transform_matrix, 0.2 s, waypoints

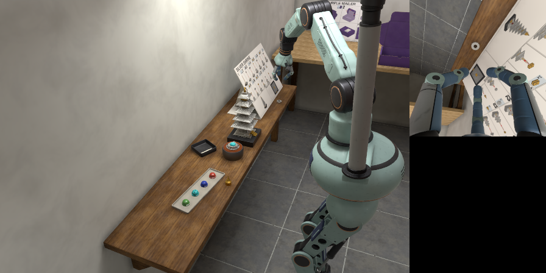R 387 -554 160, 15 -19 -97, 99 2 15, 38, tips 0 -27 146, 23 14 147, -23 13 147. Base. Camera -70 1236 961, 39 -74 -54, -90 -44 -5
matrix: 0.010 0.988 0.155 0.387 0.981 0.020 -0.191 -0.554 -0.192 0.154 -0.969 0.160; gripper: 0.038; thumb: 0.000 -0.027 0.146; index: 0.023 0.014 0.147; middle: -0.023 0.013 0.147
base: 0.000 0.000 0.000

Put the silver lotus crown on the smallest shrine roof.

matrix: -0.002 0.997 0.072 0.387 0.996 0.008 -0.089 -0.554 -0.089 0.072 -0.993 0.107; index: 0.023 0.013 0.146
